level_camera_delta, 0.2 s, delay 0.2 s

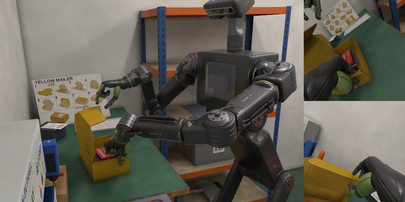R -214 304 1082, -46 82 -32, -81 -54 -21, 14, tips 15 26 124, 15 67 125, 7 44 74, -10 40 66, -21 40 59. L -136 496 946, -5 100 8, 52 9 -85, 0, tips 15 -35 123, 17 -53 125, 6 -46 63, -10 -43 56, -22 -41 51. Base. Camera 556, -1 27 96, 100 3 0

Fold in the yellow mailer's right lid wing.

R466493550509511469499t500500500i500499500m500500500r500500499l500500499 L501505500500500500500t507464481i509539472m500500500r500500500l501501501 B500500500
